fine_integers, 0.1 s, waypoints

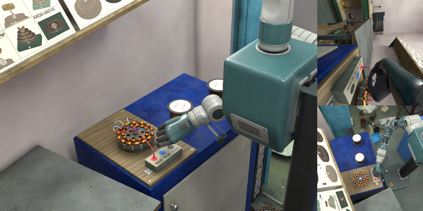R 406 48 67, 74 24 -63, -16 97 19, 0, tips 18 39 105, 19 54 107, 7 45 63, -10 43 56, -22 41 51. Base. Camera -381 820 969, 59 -58 -56, -73 -68 -5
40584,4799,6679,-809,22671,2952,0,1793,3915,10542,1886,5427,10725,667,4500,6259,-999,4283,5649,-2189,4141,5133,0,0,0

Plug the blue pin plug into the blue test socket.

40310,5091,6279,-853,19777,2004,29,1802,4540,10235,1994,4908,10411,664,4514,6300,-999,4283,5549,-2159,4140,5125,-3,11,-1
